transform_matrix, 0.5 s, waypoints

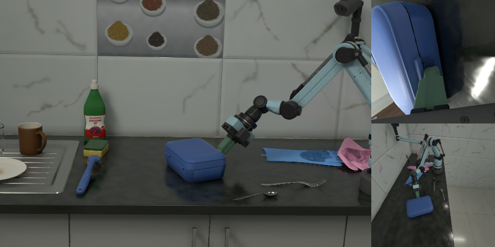R 493 -176 908, 65 23 -72, -68 -24 -69, 0. Camera 727 1696 1565, -6 -96 -28, -100 6 3
matrix: 0.331 -0.683 0.651 0.493 -0.943 -0.238 0.231 -0.176 -0.003 -0.690 -0.723 0.908; gripper: 0.000

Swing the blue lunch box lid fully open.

matrix: 0.332 -0.713 0.617 0.538 -0.943 -0.250 0.218 -0.161 -0.001 -0.655 -0.756 0.972; gripper: 0.001
